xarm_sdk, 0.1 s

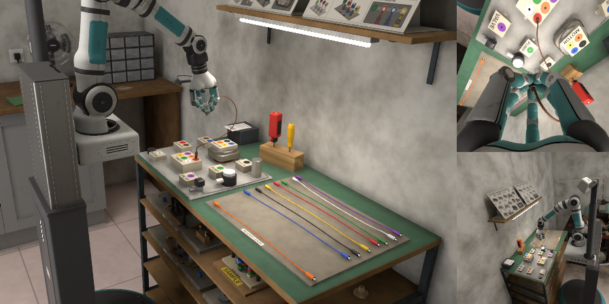R 494 16 293, 19 -6 -98, 96 -22 20, 5, tips 0 -12 142, 9 -4 145, 6 7 144, -7 8 144, -11 -4 146. Base. Camera -353 -1459 817, 50 78 -38, 85 -53 2
arm.set_servo_cartesian([493.6, 16.2, 292.7, 168.6, 0.9, 77.0])
arm.set_gripper_position(27)
arm.move_thumb(0.0, -12.1, 142.1)
arm.move_index(9.2, -3.8, 145.4)
arm.move_middle(6.0, 7.0, 143.6)
arm.move_ring(-6.9, 7.6, 143.6)
arm.move_little(-11.1, -3.8, 145.7)
base.move(0.0, 0.0, 0.0)

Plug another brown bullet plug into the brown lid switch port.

arm.set_servo_cartesian([502.3, 62.6, 281.6, 168.9, 0.2, 62.5])
arm.set_gripper_position(159)
arm.move_thumb(0.0, 9.3, 126.5)
arm.move_index(-31.8, 11.2, 100.4)
arm.move_middle(-17.9, -23.0, 105.6)
arm.move_ring(17.6, -23.6, 104.9)
arm.move_little(32.3, 7.7, 99.2)
